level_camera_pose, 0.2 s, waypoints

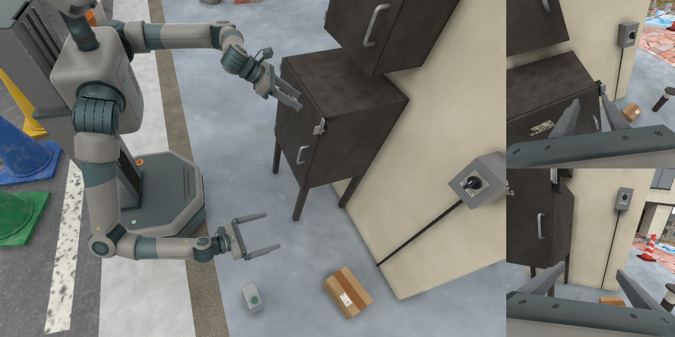R 69 947 405, 93 14 34, 35 -1 -94, 126. L 157 588 735, 82 58 -2, -2 0 -100, 54. Camera 1522, 0 80 60, 100 -1 0
R517737351593514534535499406126 L539647434582558498498500400054

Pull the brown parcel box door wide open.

L539648434
